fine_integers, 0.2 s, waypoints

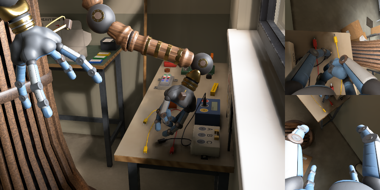R 479 -227 1179, 28 21 -94, 49 -87 -5, 195, tips 0 -110 179, 109 0 179, 0 109 179, -109 0 179. L 582 137 906, -29 -54 -79, -33 -72 61, 0, tips 0 -23 141, 22 0 179, 0 23 103, -22 0 179. Camera 1108 -756 1507, -52 75 -40, 83 55 -4
47863,-22678,117870,-28694,-7368,-4879,19540,0,-10959,17893,10939,2,17899,0,10941,17898,-10942,2,17898,58169,13719,90605,24339,-5433,-2227,0,0,-2319,14137,2190,-34,17915,0,2300,10343,-2198,-18,17931

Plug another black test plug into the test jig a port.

47944,-22642,117833,-28705,-7373,-4860,19540,0,-10955,17894,10935,2,17900,0,10935,17900,-10935,2,17901,58341,13927,90414,23364,-5779,-2364,0,0,-3469,12162,2203,-30,17913,0,2455,10955,-2161,-4,17992
